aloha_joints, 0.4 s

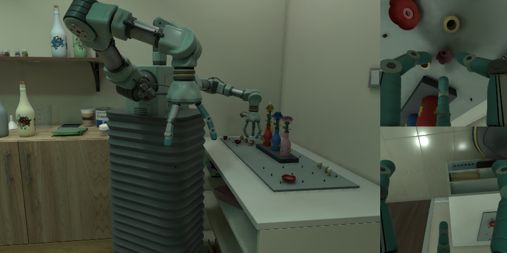R joints -17 125 11 110 -85 85 90, 388 -426 280, 0 0 -100, 0 100 0, 142, tips 0 -82 147, 71 41 147, -71 41 147. L joints 115 99 -127 96 -123 93 70, 287 621 68, 0 0 -100, -17 98 0, 45, tips 0 30 147, 26 -15 146, -26 -15 147. Torso joints 333. Base. Camera 766 -1101 451, -46 87 -19, 88 47 1
[2.003, 1.735, -2.213, 1.668, -2.151, 1.630, 1.221, 0.31, 0.000, 0.030, 0.147, 0.026, -0.015, 0.146, -0.026, -0.015, 0.147, -0.296, 2.178, 0.189, 1.928, -1.485, 1.475, 1.566, 1.00, 0.000, -0.082, 0.147, 0.071, 0.041, 0.147, -0.071, 0.041, 0.147, 0.333, 0.000, 0.000, 0.000]

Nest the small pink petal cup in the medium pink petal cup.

[1.842, 1.693, -2.192, 1.637, -2.048, 1.448, 1.294, 0.25, 0.000, 0.028, 0.147, 0.024, -0.014, 0.146, -0.025, -0.014, 0.146, -0.295, 2.179, 0.189, 1.928, -1.485, 1.476, 1.565, 1.00, 0.000, -0.082, 0.147, 0.071, 0.041, 0.147, -0.071, 0.041, 0.147, 0.333, 0.000, 0.000, 0.000]
